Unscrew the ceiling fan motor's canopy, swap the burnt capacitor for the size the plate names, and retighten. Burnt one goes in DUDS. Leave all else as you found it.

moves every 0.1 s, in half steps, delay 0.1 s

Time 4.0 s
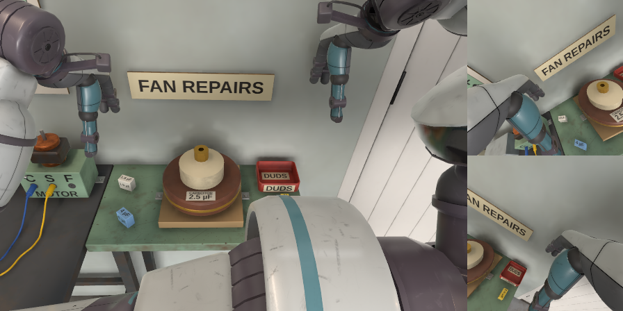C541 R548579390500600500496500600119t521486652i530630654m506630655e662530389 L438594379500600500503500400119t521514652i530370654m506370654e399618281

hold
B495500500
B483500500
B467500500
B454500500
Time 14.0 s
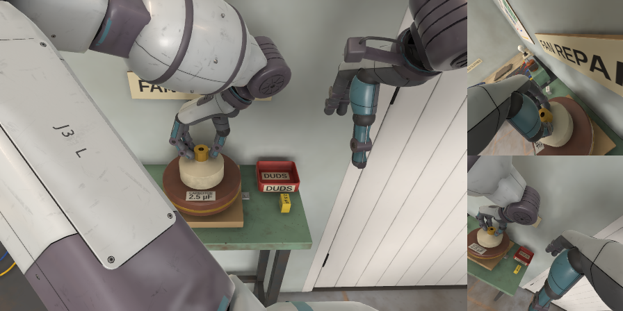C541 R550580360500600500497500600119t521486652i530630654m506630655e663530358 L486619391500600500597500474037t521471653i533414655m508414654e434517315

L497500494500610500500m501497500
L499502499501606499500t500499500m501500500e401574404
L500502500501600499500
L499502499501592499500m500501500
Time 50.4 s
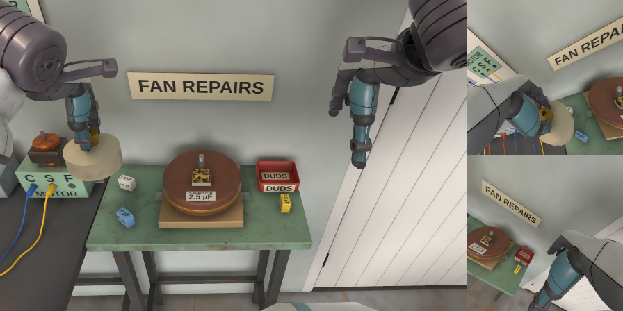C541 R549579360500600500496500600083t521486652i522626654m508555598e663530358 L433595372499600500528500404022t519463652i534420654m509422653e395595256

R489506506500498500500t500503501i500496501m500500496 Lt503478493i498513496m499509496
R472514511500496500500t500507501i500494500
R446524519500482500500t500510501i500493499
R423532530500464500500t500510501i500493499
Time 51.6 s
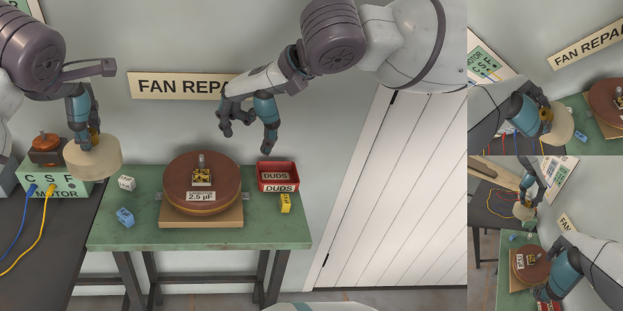C541 R504600377502600500410502544043t522513653i522598654m508554592e641561376 L433595372500600500528500404022t519463652i534420654m509422653e395595256

R413550534501430504500t500504500i499500500m500500501
R422564532500438503500t500502500m500500501
R443580525500456503500
R472588514500478503500e474566505
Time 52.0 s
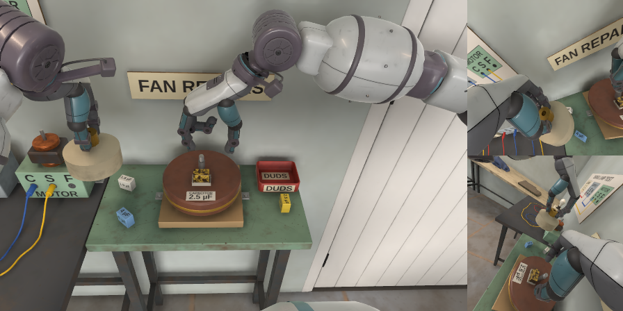C541 R487613384501600500400501500039t521517653i521598654m509554593e625578379 L433595372500600500528500404022t519463652i534420654m509422653e395594255

R493578504500492503500e497548503
R500554500e506532500
R500528500
L500500500
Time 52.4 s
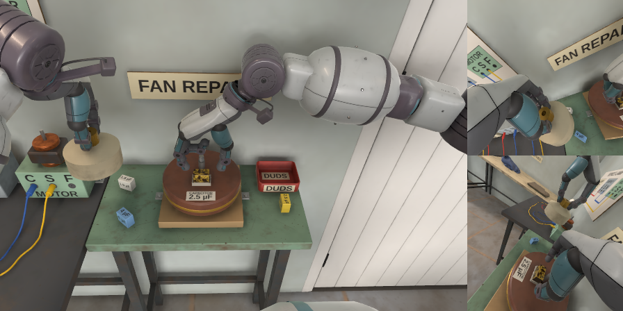C541 R486626384500600500400500496038t521517653i521598654m509554593e625586380 L434595372500600500528500404022t519463652i534420654m509422653e395595256

hold
hold
hold
R500502500
R497510500t500504500i500496500
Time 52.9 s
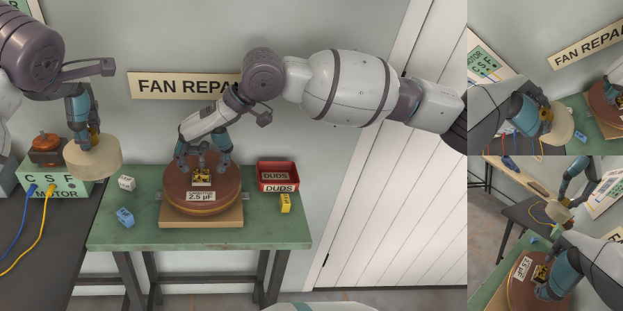C541 R486627384500600500400500497038t521517653i521598654m509554593e625586380 L433595372500600500528500404022t519463652i534420654m509422653e395595256

R493518501t500507500i501493500
R493516501t500510500i501490500
R494512500t500511500i501489500
R497508500t500510500i501489500
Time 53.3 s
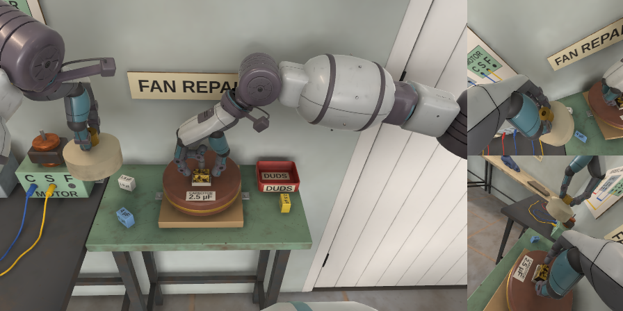C541 R485630384500600500400500497026t521526653i522590655m509554593e624588380 L433595372500600500528500404022t519463652i534420654m509422653e395595255

Rt500509500i501491500
R500502500t500497500i500499500
Rt501512497i502488497m500500498 L500500500
Rt502526492i504475491m500499496
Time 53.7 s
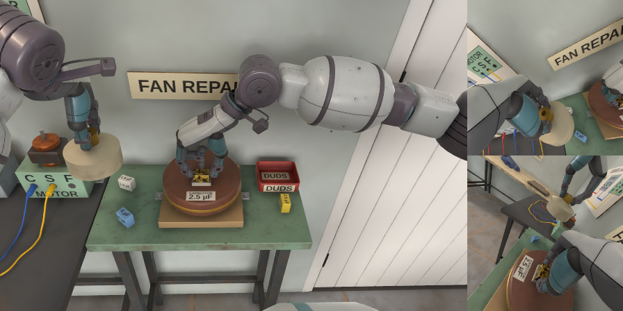C541 R485630384500600500400500497019t521530653i523583655m509554592e623588380 L433595372500600500528500404022t519463652i534420654m509422653e395595255

Rt504537487i506466486
Rt503533489i505470489m500500496
R499492499t502525493i504477493m500500496
R499480499t502518495i503483495m500500496
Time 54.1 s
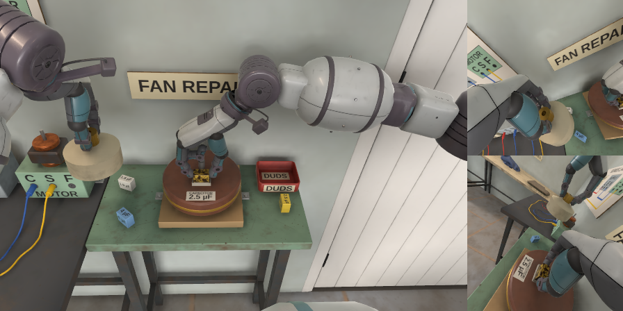C541 R485630384500600500400500497017t521531653i523582654m509554587e623588380 L434595372500600500528500404022t519463652i534420654m509422653e395595255

R499468499t502517496i503484496m500500496
R501454499t502521494i503480494m500500496
R511436503t502525493i503476492m500500496e508462500
R525434509t502523494i503477493m500500496e521458499
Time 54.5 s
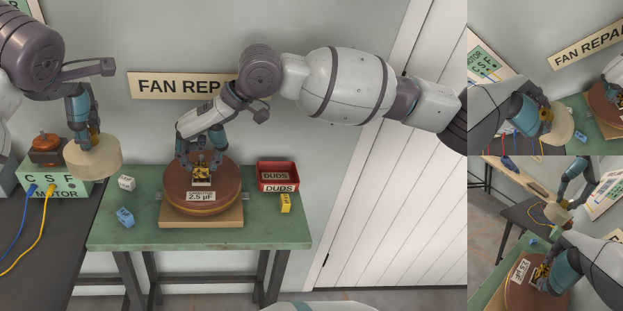C541 R485621384500600500400500497017t521531653i523582654m509554582e624583380 L433595372500600500528500404022t519463652i534420654m509422653e395595255

R556460523500506500500t502516496i502484495
R586492533500512500500t502515497i502485496m500501498
R600510539499514499500t502517496i503483495m500502499
R600512539499516499500t502515496i502485496e595504485
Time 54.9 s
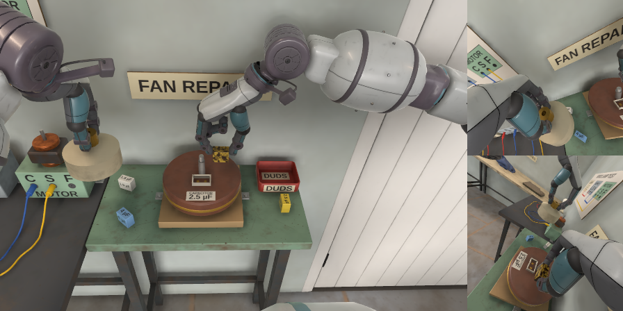C541 R501617391500600500400500504018t521531653i523582654m509555579e639582378 L434595372501600500528500404022t519463652i534420654m509422653e395595255

R597510539500518500500e594500481
R597510536500518500500e592506477
R594522536499518499500e582512475
R587540535499518499500e575518474 L500500500499500501500
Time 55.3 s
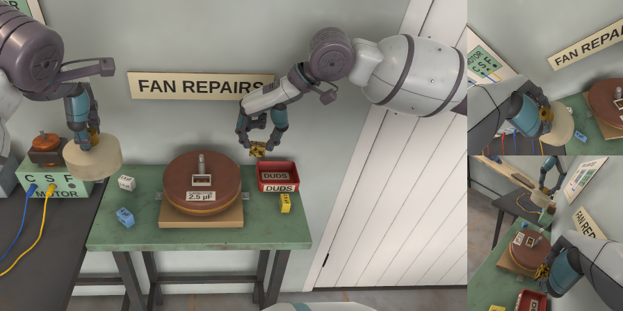C541 R523620399499600500402499517018t521531653i523582654m509556578e659583373 L433595372501600500528500404022t519463652i534420654m509422653e395595255

R565566526499516499500e561528477
R542586517500514497500
R521594510501510499500
R510588504t502517496i503483495
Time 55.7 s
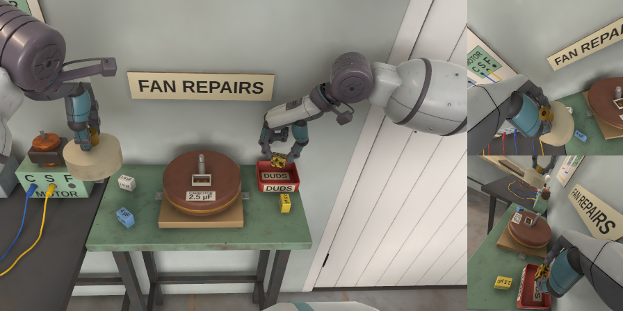C541 R533637403500600500404500528018t521531653i523582654m509556578e669592369 L433595372500600500528500404022t519463652i534420654m509422653e395594256

R507568501t501515497i502485496e510534493
R504546501t502515497e503516497
R503530500t502517496i502484495
R500520500t502516496i502486496
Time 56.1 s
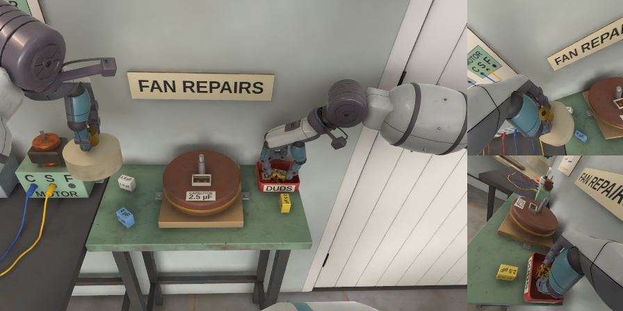C541 R534648404500600500404500528018t521530653i523582654m509556578e670597368 L433595372500600500528500404022t519463652i534420654m509422653e395594256

R500512500
Rt502516497
hold
hold
R500502500t501508498i501493498
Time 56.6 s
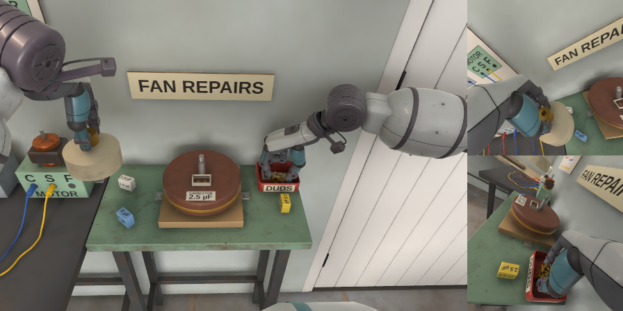C541 R534650404500600500404500528018t522531653i523582654m509556578e670598368 L433595372500600500528500404022t519463652i534420654m509422653e395594256

Rt500500499i500499500
Rt500499500i500501500
hold
R500500500t500499500i500501500
R500494500i500501500
R500478500t500495500i499505500m500500501
